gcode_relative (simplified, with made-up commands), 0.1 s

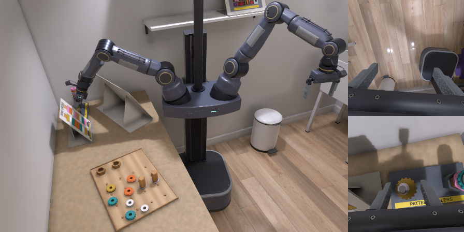R -75 -797 896, 6 -49 -87, -99 -12 0, 56. L 387 497 1120, 0 0 -100, 0 -100 0, 110. Base. Camera 1331 -228 1730, -82 4 -57, 8 100 -5

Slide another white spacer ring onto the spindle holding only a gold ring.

T1 G91 G1 X0.0 Y-0.1 Z9.0
